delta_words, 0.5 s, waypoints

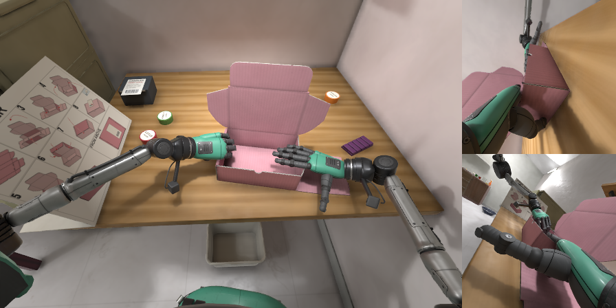R 194 531 341, -54 83 13, -78 -55 31, 96, tips 122 13 44, 26 143 98, 4 154 102, -18 145 98, -36 127 79. L -30 501 422, 26 75 60, -96 24 12, 7, tips 16 -35 123, 21 -56 124, 4 -58 124, -12 -61 121, -27 -64 110. Base. Head 8 45. Camera 528, -1 77 64, 100 1 0

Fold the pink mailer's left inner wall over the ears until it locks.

R right 33 up 81 near 13 tipnear 3 cw 10 tipright 8i501500500m500500500r500500500l498498502 L down 17 away 1 tipaway 4 ccw 1 tipright 1 close 7t500488496i500502499m500502499r500502499l500504499 B500500500 E500500
